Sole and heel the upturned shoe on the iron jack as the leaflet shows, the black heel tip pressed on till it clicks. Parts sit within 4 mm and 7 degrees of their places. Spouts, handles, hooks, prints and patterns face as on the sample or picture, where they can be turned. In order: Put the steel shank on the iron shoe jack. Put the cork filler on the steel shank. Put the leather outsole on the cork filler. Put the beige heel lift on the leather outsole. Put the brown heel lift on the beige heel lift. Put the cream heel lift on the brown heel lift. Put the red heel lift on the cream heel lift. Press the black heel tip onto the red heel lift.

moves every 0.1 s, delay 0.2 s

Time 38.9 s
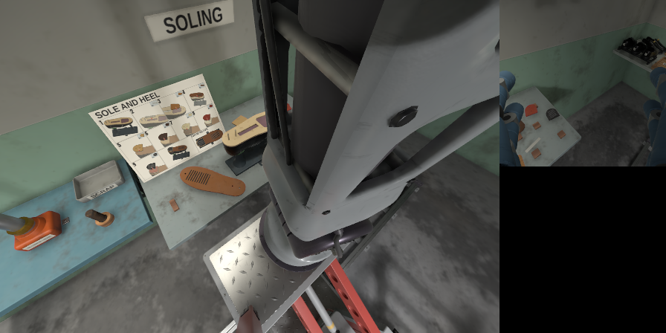C556 R601510353515526595598486488126t518426647i518574647m482574647r482426647e505464267

hold
B500498501
B500494502
B500487505
B500480507
B500473510
B500466512
B500460515
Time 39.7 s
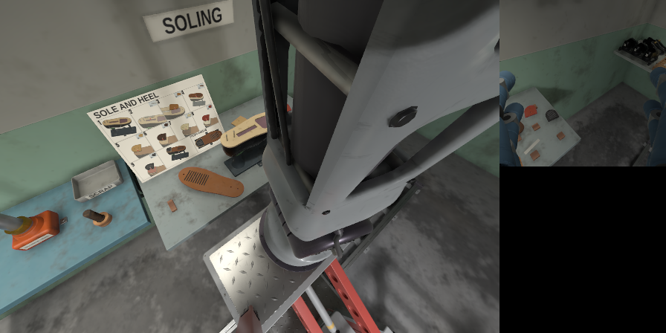C556 R601510353515526595598486488126t518426647i518574647m482574647r482426647e506464268

B499454517
B498449519
B497444520
B496439522
B495435524
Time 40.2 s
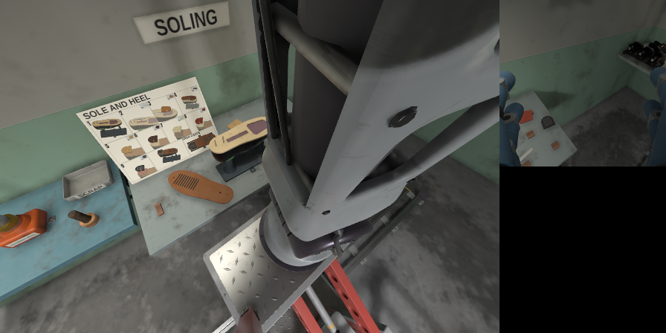C556 R601510353515526595598486488126t518426647i518574647m482574647r482426647e507464268

B494431525
B493428526
B491426527
B489424528
B487423528
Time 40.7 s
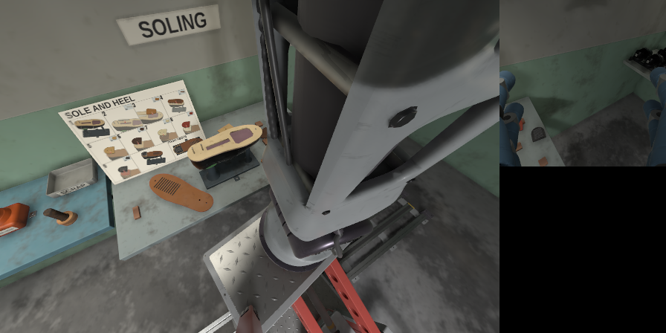C556 R601510353515526595598486488126t518426647i518574647m482574647r482426647e508464268

B486423528
B484423528
B483424528
B482426528
B481429527
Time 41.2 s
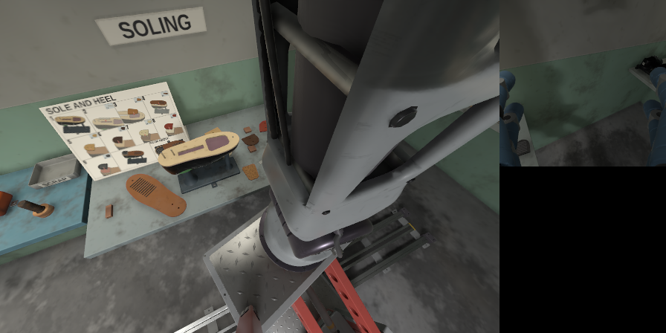C556 R601510353515526595598486488126t518426647i518574647m482574647r482426647e508464268

B480432526
B480435525
B480439523
B480444522
B481449520
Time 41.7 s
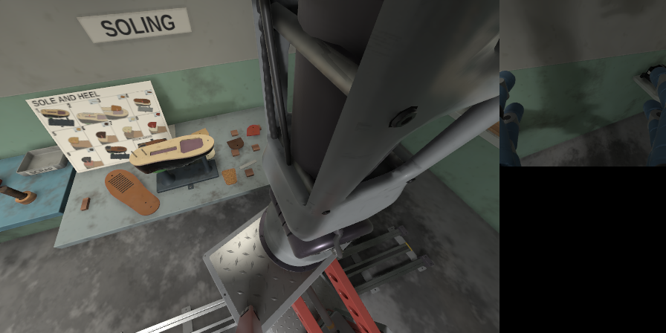C556 R601510353515526595598486488126t518426647i518574647m482574647r482426647e508464267

B483454518
B484459516
B485465514
B487472511
B490478509
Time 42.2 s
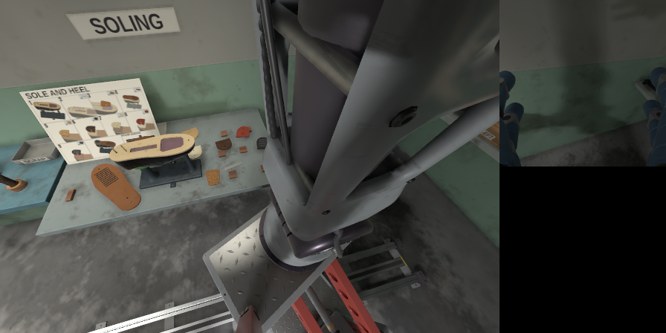C556 R601510353515526595598486488126t518426647i518574647m482574647r482426647e507464267

B493484507
B496490504
hold
hold
hold
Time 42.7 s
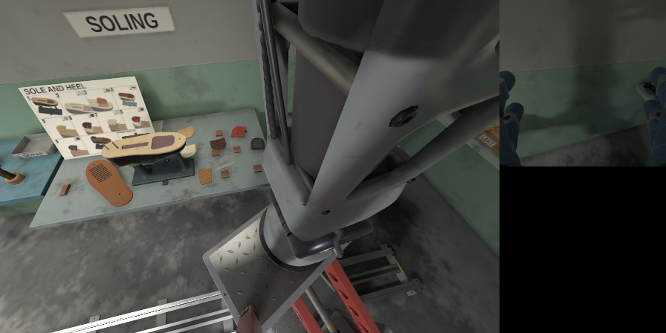C556 R601510353515526595598486488126t518426647i518574647m482574647r482426647e505464267

hold
hold
R497504501499498500500t500504500i500496500m500496500r500504500
R493508502498496499500t500507500i500493500m500493500r500507500
R487514504497494499500t500510500i500490500m500490500r500510500
R482518505497492499500t500510500i500490500m500490500r500510500
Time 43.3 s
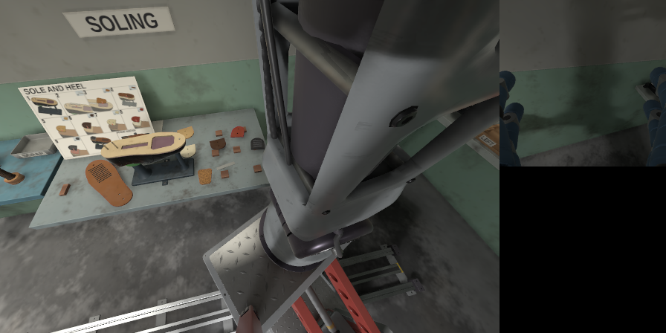C556 R600511354514527595598485490126t518428647i518571647m482571647r482429647e506464267

R476524507495489499500t500509500i500490500m500490500r500510500
R471530507494486498500t500507500i500489500m500489500r500511500
R466535507494484498500t500505500i500489500m500489500r500511500
R464538507494482499500t500505500i500489500m500489500r500511500
R462539508494481499500t500506500i500489500m500489500r500511500
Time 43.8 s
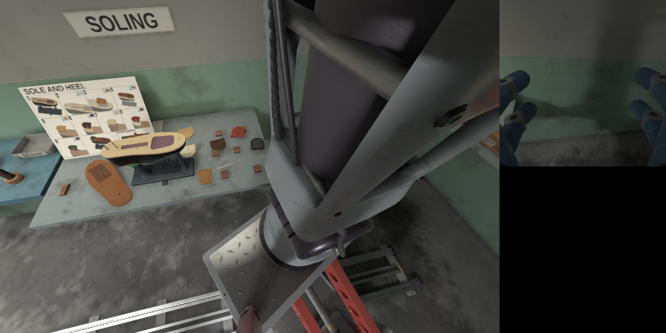C556 R588523357497534594598483509097t518443647i518555647m482555647r482445647e509464267

R462540508494481499500t500507500i500489500m500489500r500511500
R461540507495480500500t500508500i500489500m500489500r500511500
R461540507495480500500t500509500i500489500m500489500r500511500
R462540508495481500500t500509500i500488500m500488500r500512500
R461540508495481500500t500509500i500488500m500488500r500512500
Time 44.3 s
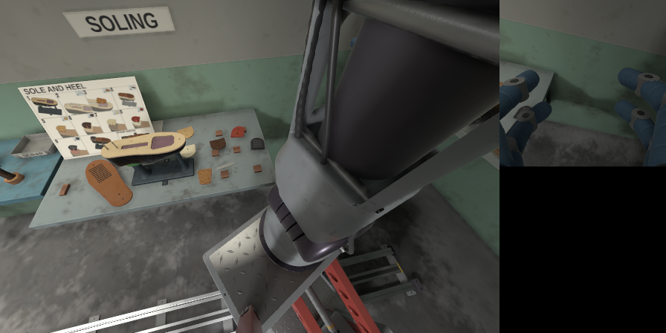C556 R568543360468543585589484542071t518453647i518539647m482539647r482461647e521462270

R462540508495480500500t500509500i500488500m500488500r500512500
R461540508496480499500t500509500i500488500m500488500r500512500
R461540508496481499500t500510500i500488500m500488500r500512500
R460540507496481499500t500511499i500494499m500494499r500506499
R460540506495481499500t500511499i500495499m500495499r500505499
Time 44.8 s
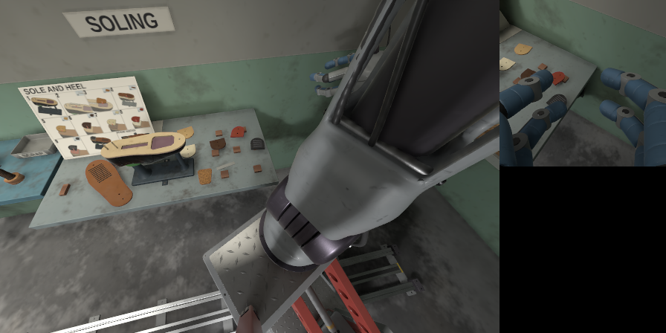C556 R547564364443549566570487570040t518467647i518522647m482522647r482478647e537463282

R460540506495481498500t500511500
R461540505496480497500t500503499i500494498m500494498r500506498
R461541504496480497500t500512495i500479491m500479491r500521491
R460541503496481497500t500501500i500500501m500500501r500500501
R460541502496482496500t500502501
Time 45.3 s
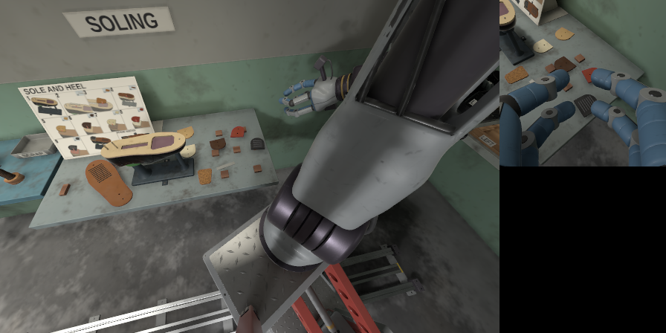C556 R526584366427556539542491591018t518480646i518514645m482514645r482486645e547468305

R460540500497482495500t500497502i500509504m500507503r500493503
R461541499497481495500t500501501i500505501m500505501r500495501
R460541498497481495500m500502500r500498500
R461542498498481495500
R461541497499482495500
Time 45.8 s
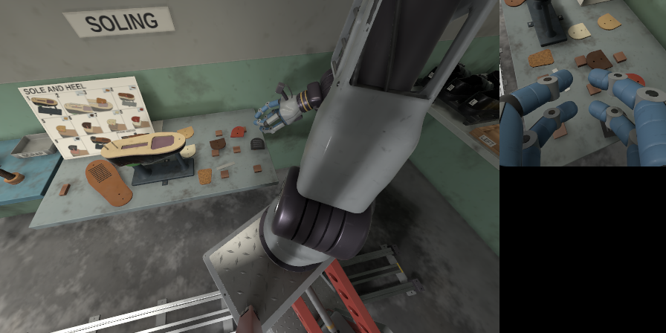C556 R506605365423563510509496599015t518484646i518514646m482514646r482486646e543479329

R461542496499482494500
R461542495499482494500
R461542495500483494500
R464539495501485494500
R468535495501487495500
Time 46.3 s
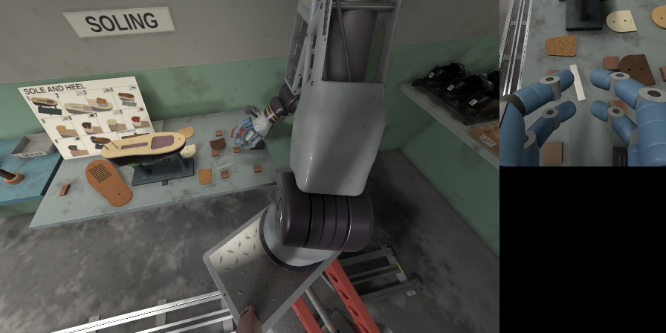C556 R486627362430570484476499597015t518485646i518515646m482515646r482485646e527493349

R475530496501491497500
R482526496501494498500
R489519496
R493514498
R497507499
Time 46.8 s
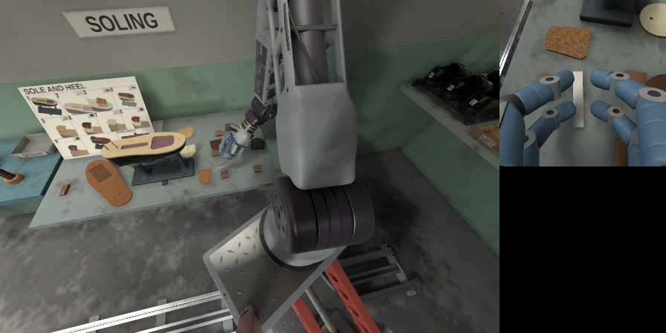C556 R473643360439574473459500591015t518485646i518515646m482515646r482485646e514504358

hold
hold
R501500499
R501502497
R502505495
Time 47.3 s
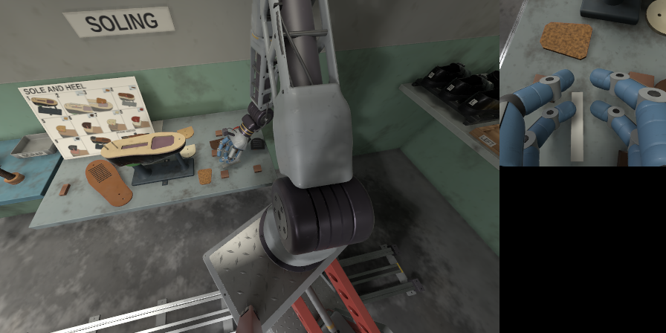C556 R472646359439575473459500591015t518485646i518515646m482515646r482485646e513506359

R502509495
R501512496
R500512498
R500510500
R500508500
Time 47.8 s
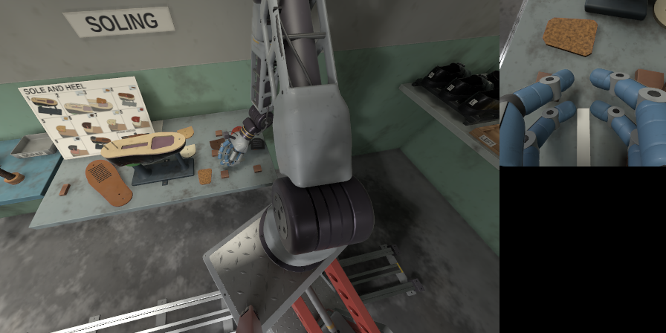C556 R473650357439575473459500591015t518485646i518515646m482515646r482485646e513510361

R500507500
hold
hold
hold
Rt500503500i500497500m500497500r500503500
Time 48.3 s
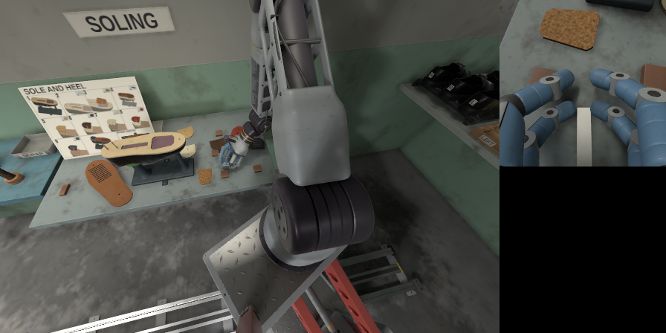C556 R473653357439575473459500591015t518485646i518515646m482515646r482485646e513512363

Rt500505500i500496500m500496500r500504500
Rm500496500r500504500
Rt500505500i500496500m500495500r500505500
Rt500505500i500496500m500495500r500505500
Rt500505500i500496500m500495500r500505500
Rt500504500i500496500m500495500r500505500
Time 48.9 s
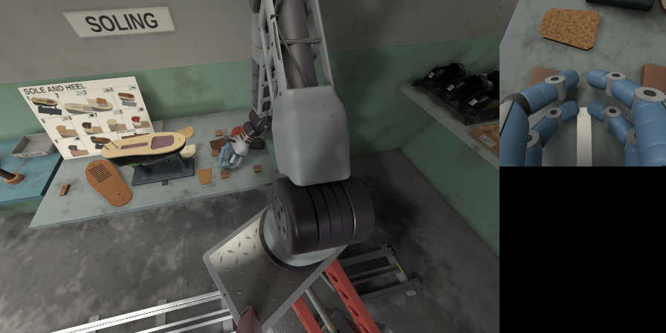C556 R473653357439575473459500591004t518491646i518511646m482510646r482490646e513512363

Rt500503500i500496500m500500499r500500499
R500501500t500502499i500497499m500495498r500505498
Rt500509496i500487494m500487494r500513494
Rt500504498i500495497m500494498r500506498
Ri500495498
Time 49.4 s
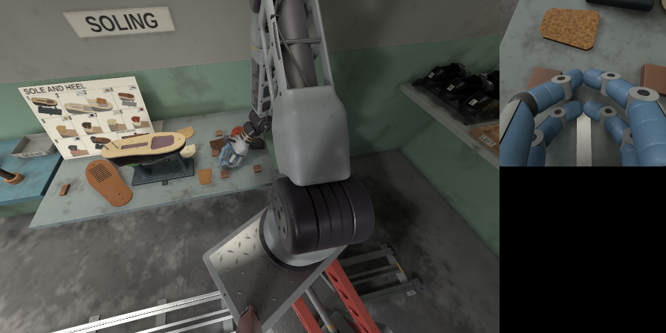C556 R473653357439575473459500591000t518494647i518508647m482507646r482493646e513512363

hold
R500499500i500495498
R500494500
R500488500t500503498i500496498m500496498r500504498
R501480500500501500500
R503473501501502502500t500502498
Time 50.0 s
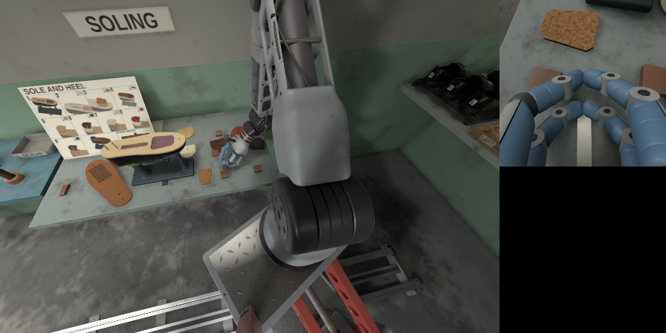C556 R473651357439575473459500591000t518495646i518508646m482506646r482494646e513510362

R510466503504503505500t500499499i500499499m500499499r500501499
R516465506507502507500t500493500i500505500m500506500r500494500
R519471509507498503500t500490501i500509501m500510501r500490501
R518483510503493498500t500491501m500509501
R512502507496496495500
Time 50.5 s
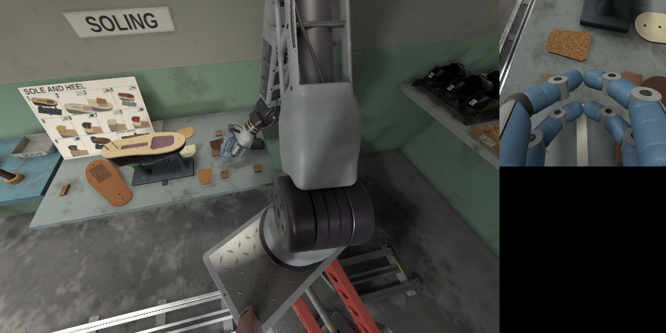C556 R478635360434572480462490592006t518489646i518511646m482511646r482489646e521497353

R505519504491502495500i500502500m500502500r500498500
R496528499492504496500t500501500
R492528497t500501500
R491522496500501500500
R494516497
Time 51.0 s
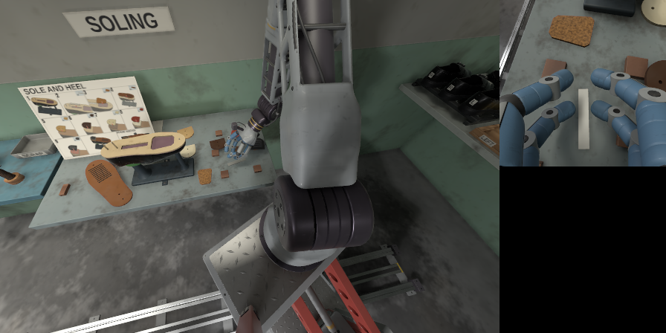C556 R480643361439575473461501592016t518485647i518516647m482516647r482484647e520504358

R497508498
hold
hold
R504500502
R508502503
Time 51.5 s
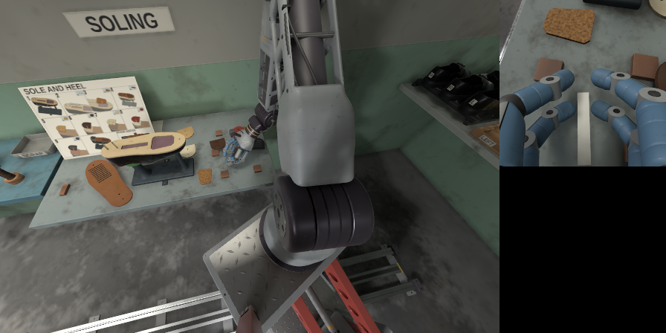C556 R478647360438574474461500592015t518485647i518516647m482516647r482484647e518507361

R509506504
R508510504
R505510503
R502509501
R500508500
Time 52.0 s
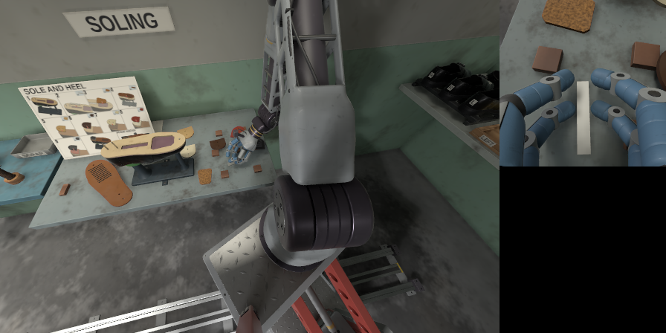C556 R482650362438574474461500592015t518485647i518516647m482516647r482484647e521510363

R500507500
R500505500
hold
hold
Rt500504500i500496500m500496500r500503500
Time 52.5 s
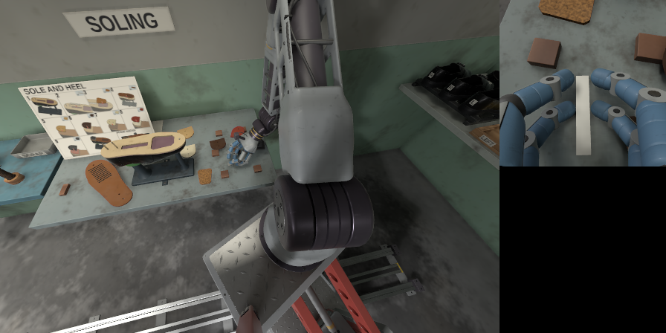C556 R482653362438574474461500592015t518485647i518516647m482516647r482484646e521513365

Rt500505500i500495500m500495500r500505500
Rt500505500i500495500m500495500
Rt500505500i500495500m500495500r500505500
Rt500505500i500495500m500495500r500505500
Rt500505500i500495500m500495500r500505500
Rt500504500i500495500m500494500r500506500
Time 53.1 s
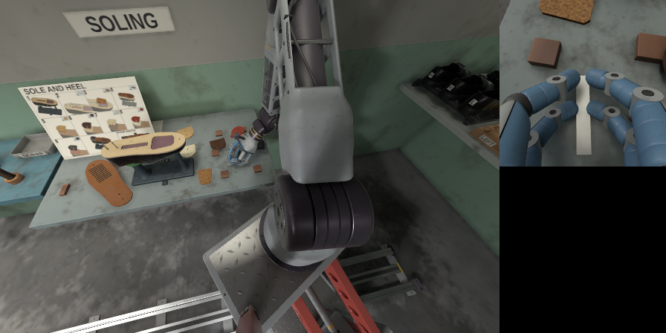C556 R482653362438574474461500592002t518492647i518509647m482510647r482488647e521513365

Rr500506500
Rt500501499i500498499m500498499r500504499
Rt500504498i500493497m500493497r500507497
hold
Rm500493497
Ri500494497
R499500500t500504498
R500496500
R499490500
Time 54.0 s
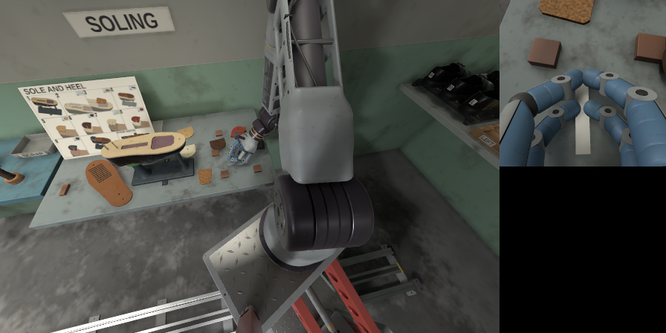C556 R482653362439575474461500592000t518494647i518507647m482508647r482490647e521512364

R498480500499499500500
R495472501i500495498
R490463502500500501500
R486457503500502501500
R482450503499504501500t500503499
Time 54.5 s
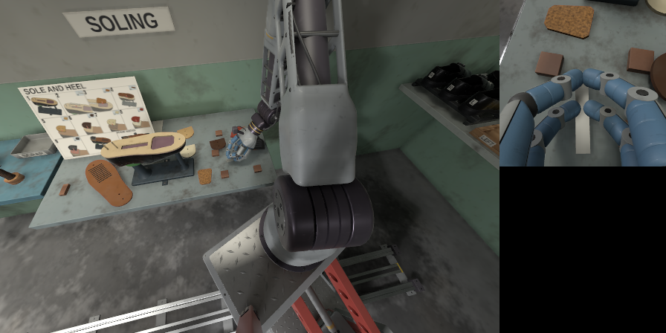C556 R480642362438574473461500592000t518495647i518507647m482508647r482490647e520503358

R479447502499506500500
R476445501500508500500t500503498
R473447499500510500500t500503498
R468450498500511500500i500496498
R462455498500511500500
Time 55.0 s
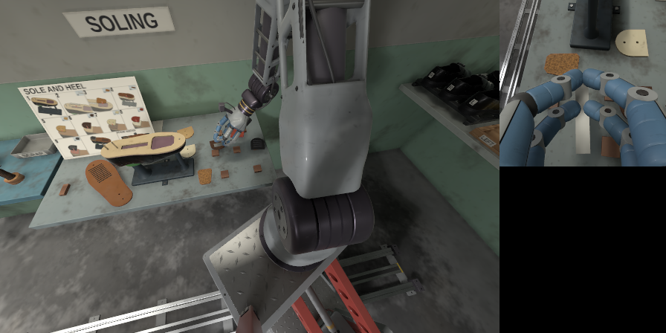C556 R469616363436574481472501596000t518494646i518507647m482508647r482490647e516483337

R455462498501509500500
R450470499501508500500
R445478498500506500500t500502499
R443484496500504501500
R442490494500501501500
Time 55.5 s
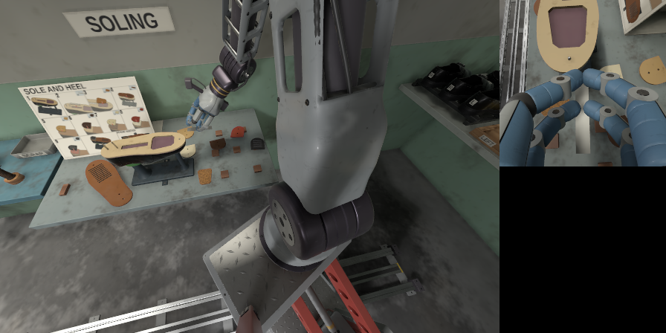C556 R446598363435575491487500599000t518494646i518507647m482508647r482490647e508473318

R442494492500499501500
R442499490500498501500
R443502486500497501500
R447505484500497501500
R453507485500496500500
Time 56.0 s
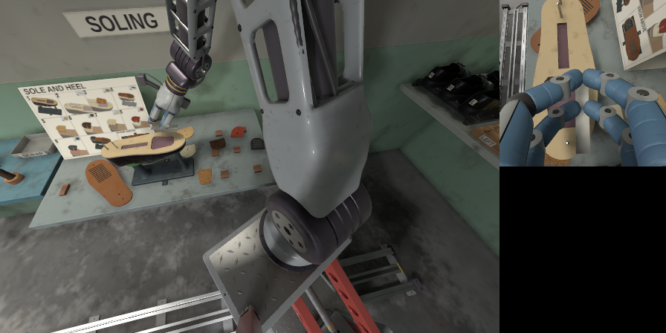C556 R416596358434575490486500599000t518494646i518507647m482508647r482490647e495476316

R461507486500496500500
R469507488
R479507490500498501500
R486506494
R493503497500499500500
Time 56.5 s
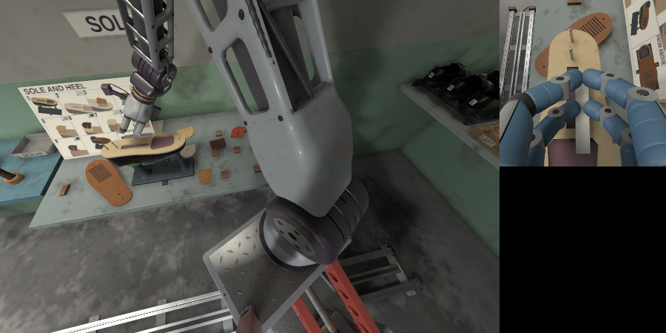C556 R398599351435575487480500598000t518494646i518507647m482508647r482490647e483481316

hold
hold
hold
R499501497500500501500
R497503494500501502500
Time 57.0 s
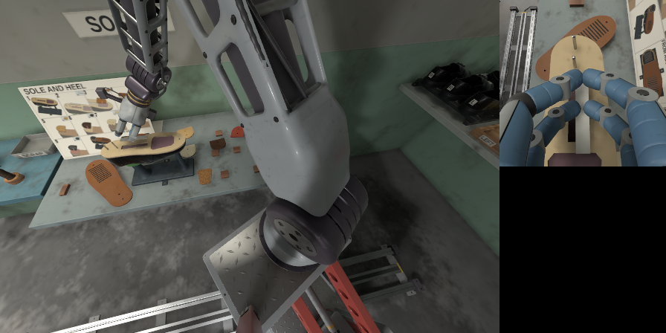C556 R396600351435575486479500598000t518494646i518507647m482508647r482490647e482482317

R496508492500501503500
R497511493500501503500
R499511496
R500508499i500497498m500494497r500506497
R500506500t500495499i500504499m500501498r500500498
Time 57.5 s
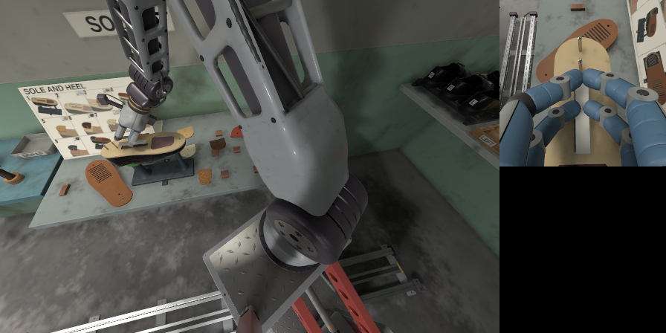C556 R395604348432572487481500598000t518494646i518507647m482508647r482490647e480483317

R499505500499500501500t500483501i500517501m500513500r500488500
R499503500t500475501i500524501m500522500r500481500
R499502501500500500500t500479500i500522500m500521500r500481500
R500500500i500513500
Rt500497500i500505500
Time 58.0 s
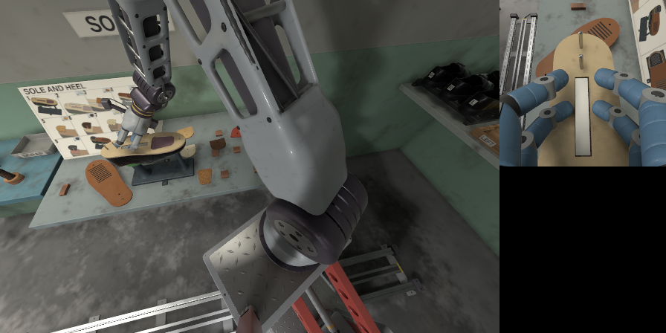C556 R394606348432572487481500598039t518471647i518527647m482525647r482475647e479485318

Rm500502500
hold
hold
R500494500t500501500i500499500
R501488500
R505480501
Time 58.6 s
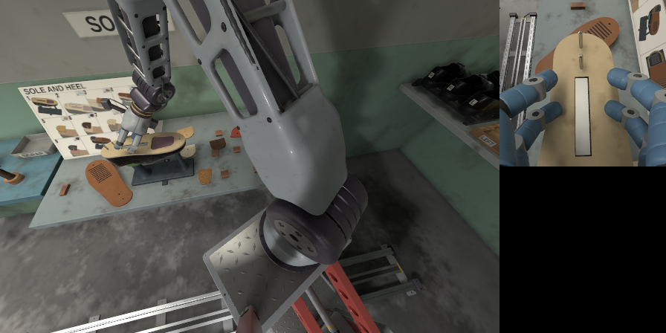C556 R394605348432572487481500598047t518469647i518532647m482531646r482470646e479484318

R511476502t500499500i500501500m500502500r500498500
R524475503501501500500t500495500i500505500m500505500r500495500
R537478504501502500500t500492500i500508500m500509500r500491500
R549485504501502500500t500489500i500511500m500511500r500489500
R556492503501503500500t500491500i500509500m500509500r500490500
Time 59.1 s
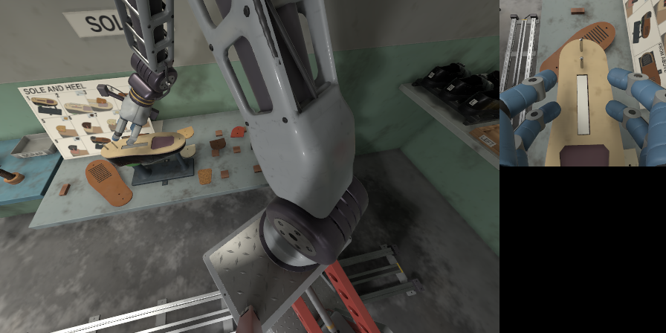C556 R403594349431572488482499598054t518465647i518535647m482535647r482465646e489477313

R559500500501503500500m500506500r500494500
R559507499501503500500
R556516498
R554522496500502500500
R550530496500502499500
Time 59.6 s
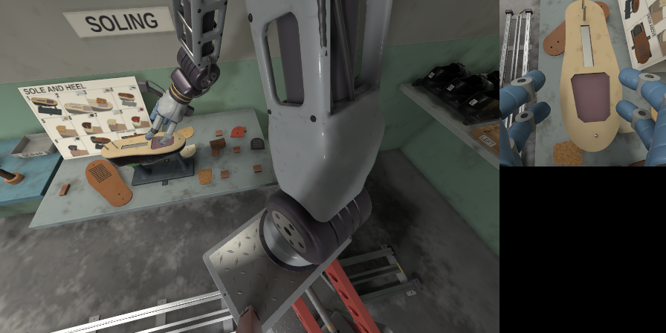C556 R432595349430571493487497599071t518456647i518543647m482544647r482456646e504471310

R546536495500501498500
R538544496499499497500
R531550496498497497500
R519555495498496497500
R510557493499495497500
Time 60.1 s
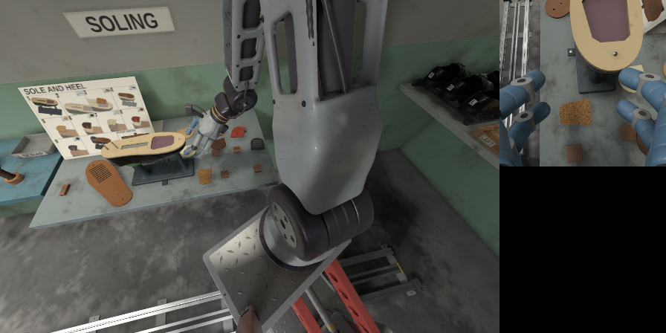C556 R454614347432573492487498599071t518456647i518543647m482544647r482456646e506478326

R499554493500495498500
R493549495500497499500
R489540496
R488532496
R490522498500500500500
